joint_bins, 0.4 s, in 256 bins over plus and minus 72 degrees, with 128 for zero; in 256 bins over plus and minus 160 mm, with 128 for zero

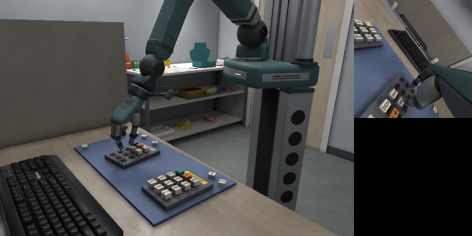R joints -27 48 104 -7 -10, 577 273 61, 3 -10 -99, 82 57 -3, 10, tips 15 29 124, 15 65 126, 6 44 74. Torso joints 638. Camera 586 1008 365, -21 -93 -30, -98 22 0

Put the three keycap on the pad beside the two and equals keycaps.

131 124 137 120 115 39 128 125 128 128 130 129 128 128 128 128
